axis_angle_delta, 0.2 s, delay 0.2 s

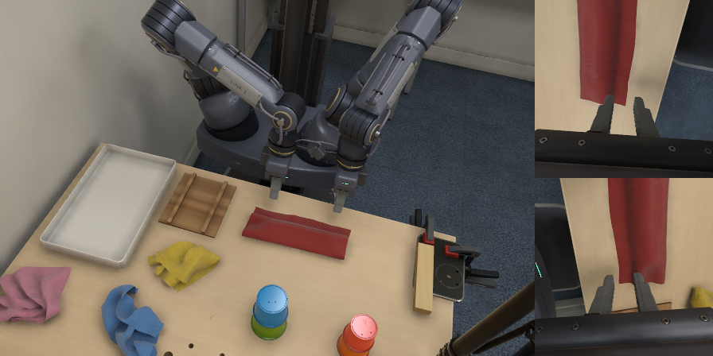R 339 81 87, 19 1 -98, 98 7 19, 26. L 324 237 87, 19 1 -98, -98 -7 -19, 26. Base. Camera 1049 234 988, -63 -16 -76, -31 95 6

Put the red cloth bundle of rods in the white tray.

right position: 0.0 0.1 0.5; rotation: 0.01 1.00 0.00 2.6
left position: 0.0 0.2 0.5; rotation: 0.01 1.00 0.00 2.6
